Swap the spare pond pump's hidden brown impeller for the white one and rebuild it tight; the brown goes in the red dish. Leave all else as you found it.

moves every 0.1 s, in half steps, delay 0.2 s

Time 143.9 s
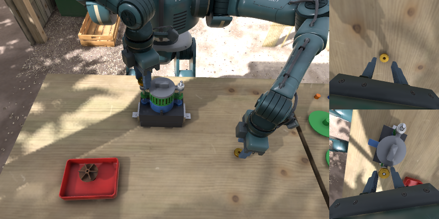C554 R487614356500600501570500429036e422541390 L563646318500600500484500401042e601574380

R500500500500388500500
R500502500500388502500
R500502500500388502500e489528481
R500500500500388500500
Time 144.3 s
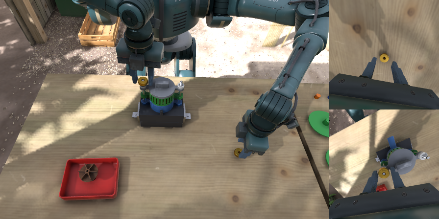C554 R487614356500600500599500514036e418549384 L563646318500600500484500401042e601574380

R500500500500388500500
R500500500500388500500
R500500500500388500500e493526486
R500500500500388500500
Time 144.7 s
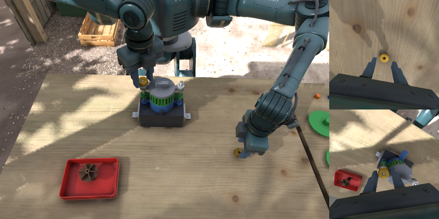C554 R487614356500600500564500577036e416555380 L563646318500600500484500401042e601574380

R500500500500388502500
R500500500500388502500
R500500500500394500482e497522488
R500500500500434500500
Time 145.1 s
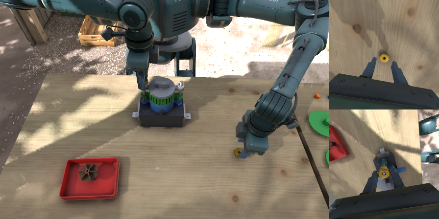C554 R487614356500600500487500599036e415561377 L563646318500600501484500401042e601574380

hold
R500500500500496500500
hold
hold
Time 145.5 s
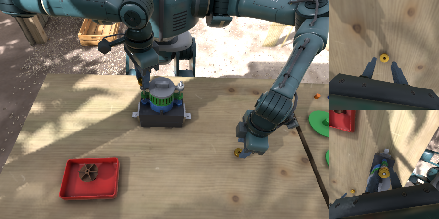C554 R487614356500600500450500586028e414563377 L563646318500600500484500401042e601574380

R500500500500548500500 L500518500
R500502500500594500500 L502536502
R500502500500610498500e503472516 L502542502
R500502500500610498500 L500534500498500500476
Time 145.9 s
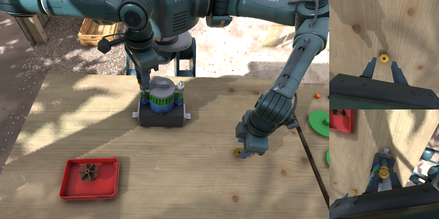C554 R487614356500600500471500596028e415561377 L563648318500600500484500401042e601576380

R500502500500612500500 L500522500
R500502500500612500500
R500502500500610500500e509468517
R500502500500612500500
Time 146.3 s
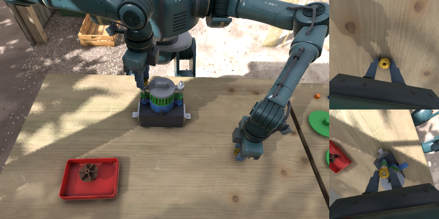C554 R487614356500600500550500587028e416555381 L564655318500600500484500401029e601578379

R500502500500612500500
R500502500500614500500
R502502500500612498500e516466523
R502500500500612498500
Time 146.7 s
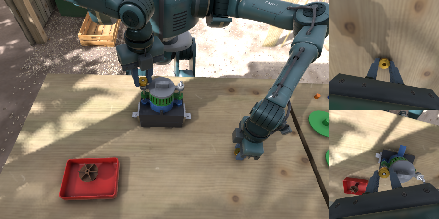C554 R487614356500600500598500522028e418549384 L564655318500600500484500401028e601578379

R502500500500610500500
R502500500500610500500
R502500502500612498500
R502500502498612498500e526464530
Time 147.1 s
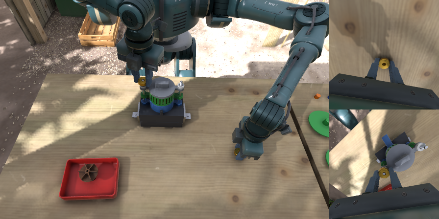C554 R487614356500600501582500443028e422542390 L564655318500600500484500401028e601578379

R502500502500612500500
R502500500500604500500
R502500500500566500500
R502500500500524500500
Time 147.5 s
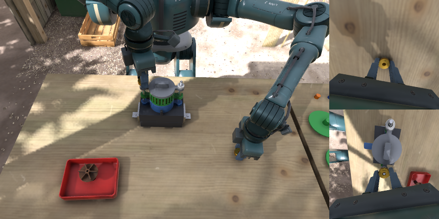C554 R487614356500600500504500400028e428535396 L564655318500600500484500401028e601578379

hold
hold
R502500500500498500510 L498476500
R500496500500498500514 L492448505
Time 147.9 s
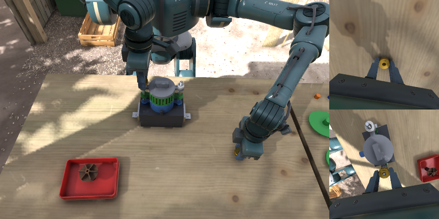C554 R487614356500600500493500400028e429534396 L564655318500600500484500401028e601578379

R496472502 L475428518
R488446505500496498500 L456422535e493454513
R474444506498478498500 L439422546
R464460507500452500500e448512504 L432428553
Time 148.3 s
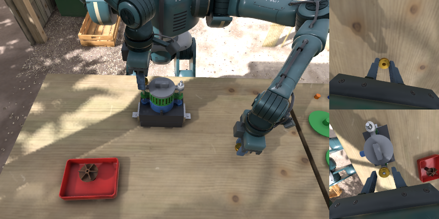C554 R486610356500600500494500400042e427533399 L560643321500600500484500401028e601571382

R464478507500426502500e441530484 L430434553502500500500
R466492506500406502500 L430434553
R462500507500394502500 L429434551
R456502507500388500500 L430434553
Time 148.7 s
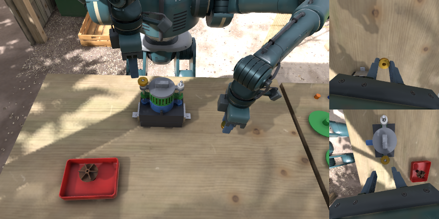C554 R479602357500600500535500406042e415538397 L545628332500600500484500401028e597562384

R451508510500386500500 L430434553
R447510510500382502500e442542500 L428432553e458454507
R447510510500382502500e444542506 L429434551e455454509
R449508512500390500500e448542508 L435438549
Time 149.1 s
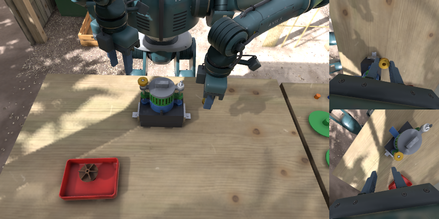C554 R468604359500600500596500473042e402547396 L527611345500600500484500401028e590553385

R457508509500410500500 L447450540
R468506506500434502500 L462464529
R484504503500462502500 L481482515
L494494504
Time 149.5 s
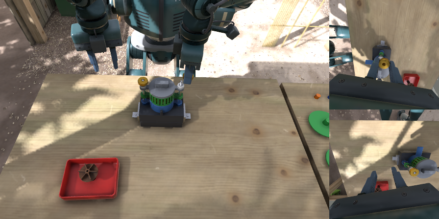C554 R459605361501600500594499535042e393555397 L516601353500600500484500401028e583546387

hold
L500500498500500498500
hold
L500500500500500500500
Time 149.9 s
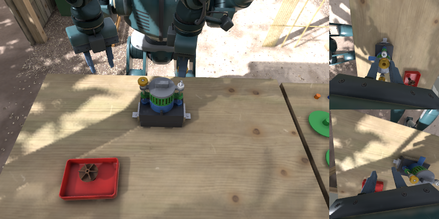C554 R458605361500600500589500545042e392556397 L515600354500600500484500401028e582546387

hold
hold
hold
L502522500
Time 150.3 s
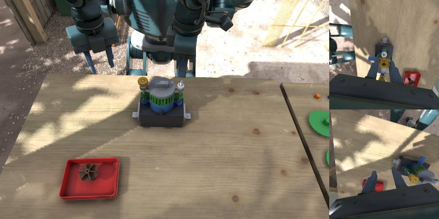C554 R458605361500600500589500545042e392556397 L515600354500600500484500401028e582546387

L502542502
L502546502
L500536502
R500500500 L500530500
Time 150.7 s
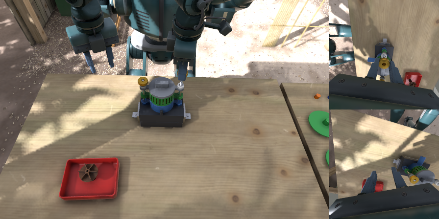C554 R458605361500600500589500545042e392556397 L515607354500600500484500401028e583548385

L500526500
hold
L502504500
hold
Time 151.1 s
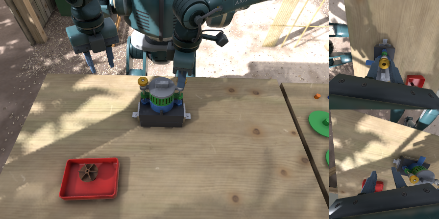C554 R458605361500600500590500545042e392556397 L515611354500600500484500401028e583550384

hold
L502504500500550500500e504510494
L502504500500600500500
L502504500500620502500
L502504500500622502500e509532483
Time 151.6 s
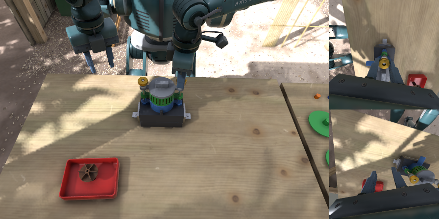C554 R458605361500600500590500545042e392556397 L515611354500600500461500408028e584552383

L502504500500622502500
L502504500500622500500
L502504500500622500500e505528484
L502504500500622502500
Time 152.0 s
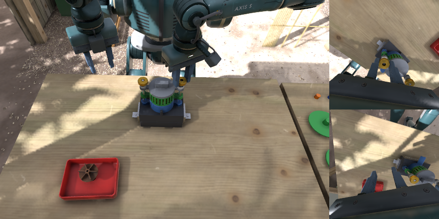C554 R458605361500600500590500545042e392556397 L515611354500600500404500472028e585559379

L502502500500622502500
L502502500502622502500e501528488
L502502500502622500500
L500502500500622502500e501524490
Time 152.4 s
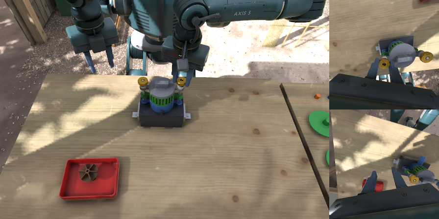C554 R458605361500600500589500545042e392556397 L515611354500600500418500558028e586565376

L500502500500622502500
L502502500500622500500
L502502500502622500500e499524490
L502502500502622500500
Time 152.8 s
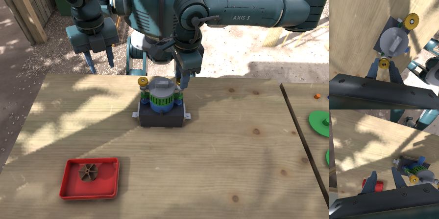C554 R458605361500600500590500545042e392556397 L515612354500600500494500600028e586570373

L500502500500622502500
L500502500500620502500e497520492
L500502500500622500500e500500500
L500502500500622500500e500496502
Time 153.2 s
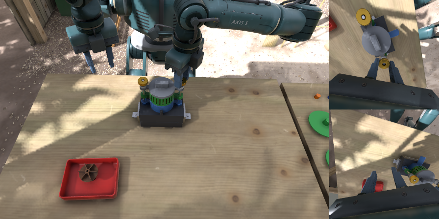C554 R458605361500600500589500545042e392556397 L515612354500600500581500559028e586575372

L500502500500622502500e502504500
L500502500500622502500e502496502
L500502500500620502500
L500502500500614502500e500512496
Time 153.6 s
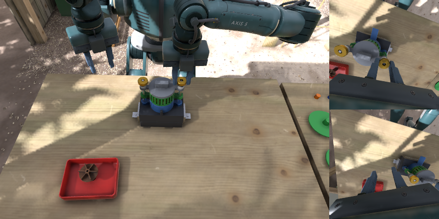C554 R458605361500600500589500545042e392556397 L515612354500600500596500473028e586574372

L500502500500574502500
L500502500500520500510
L500502500502456500508
L500500500502406500500e505482508
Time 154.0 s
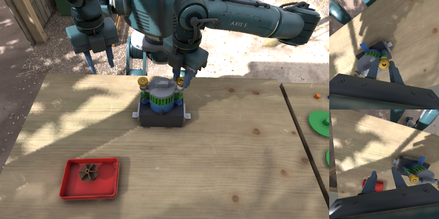C554 R458605361500600500589500545042e392556397 L515612354500600499569499428028e585575371

L500498500500384500500
L500498500498380500500
L500500500500378500500e503478510
L500500500500378498500
